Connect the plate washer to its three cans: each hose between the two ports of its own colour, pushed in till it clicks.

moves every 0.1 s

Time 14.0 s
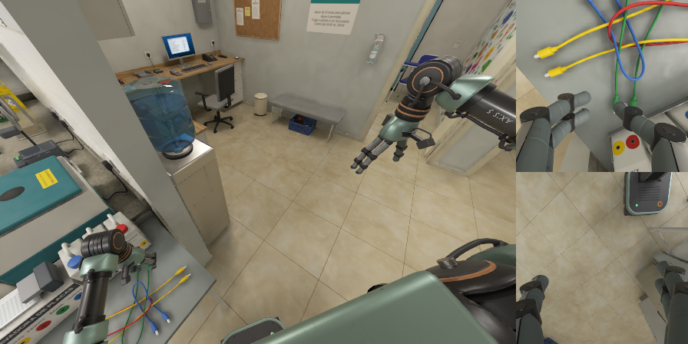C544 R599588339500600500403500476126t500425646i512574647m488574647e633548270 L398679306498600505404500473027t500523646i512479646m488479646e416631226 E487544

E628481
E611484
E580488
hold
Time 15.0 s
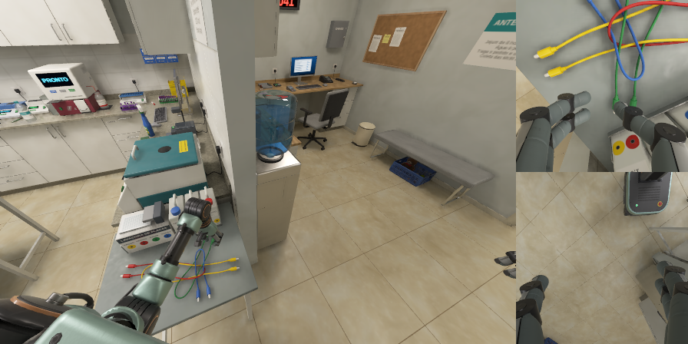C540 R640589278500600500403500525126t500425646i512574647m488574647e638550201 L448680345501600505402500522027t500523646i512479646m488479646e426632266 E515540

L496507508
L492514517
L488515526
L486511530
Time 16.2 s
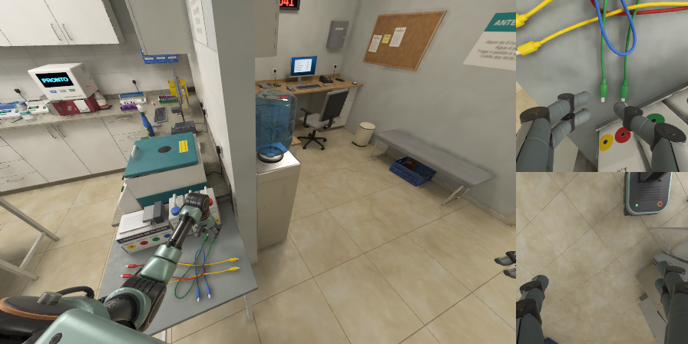C540 R640589278500600500403500525126t500425646i512574647m488574647e638550201 L443687357501600505402500522027t500523646i512479646m488479646e427629276 E515540

hold
L498499499
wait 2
L499499499
hold
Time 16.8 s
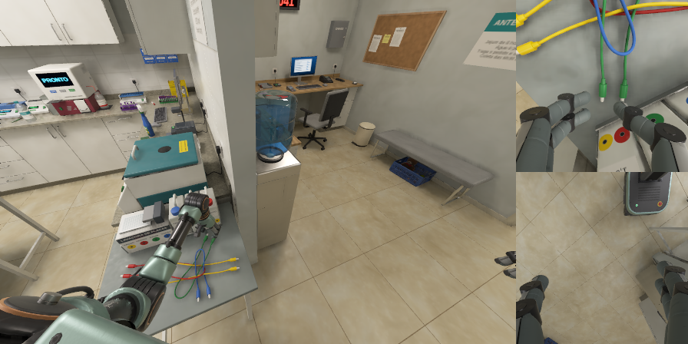C540 R640589278500600500403500525126t500425646i512574647m488574647e638550201 L442687357501600505402500522027t500523646i512479646m488479646e427629276 E515540

L499504499t500497499i500501500m500501500
L499514499501500500500t500492498i500505499m500505499
L499521499t500496499i500502500m500502500
L498523499501500499500t500492497i500506498m500506498
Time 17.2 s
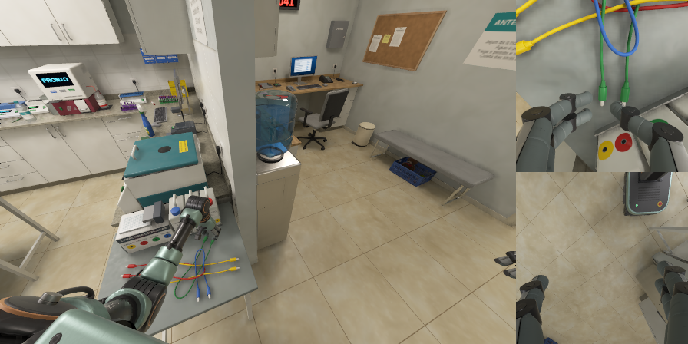C540 R640589278500600500403500525126t500425646i512574647m488574647e638550201 L442692357501600505402499522019t500517645i512481646m488481646e428629276 E515540

L499523499t500503501i500499501m500499501
L499523499
L499520499
L499516499
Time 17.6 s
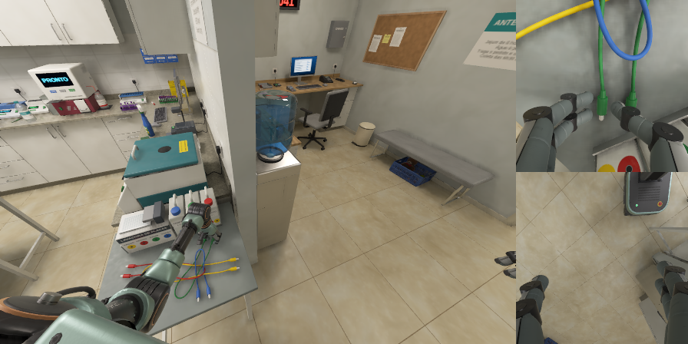C540 R640589278500600500403500525126t500425646i512574647m488574647e638550201 L442702357502600506402500522021t500520645i512481647m488481647e430630276 E515540

L499512500
L499509500
L499506499
L499504499
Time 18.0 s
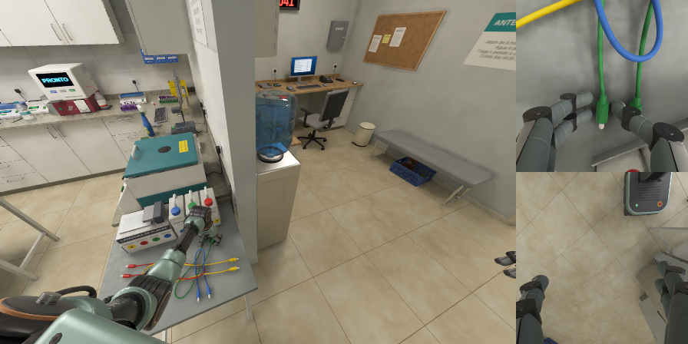C540 R640589278500600500403500525126t500425646i512574647m488574647e637550201 L442705358502600506402500522022t500520645i512481646m488481647e431630277 E515540

hold
hold
L499506499
L499507499t500496500i500503501m500505500
hold
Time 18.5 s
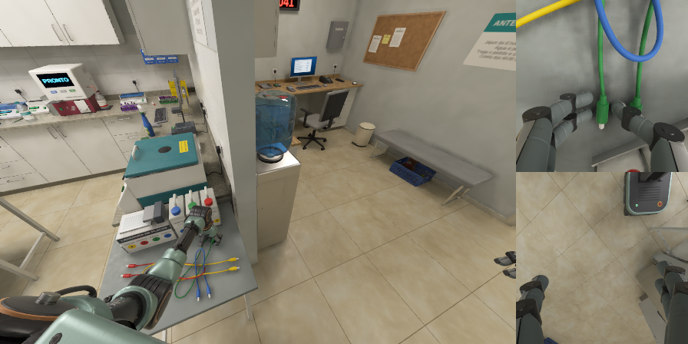C540 R640590278500600500403500525126t500425646i512574647m488574647e637550202 L442706358501600506402500522022t500520645i512481646m488481647e431629278 E515540

Li500504501m500506500
Lt500495500i500504500m500506499
Li500504501m500506500
Lt500496500m500505500
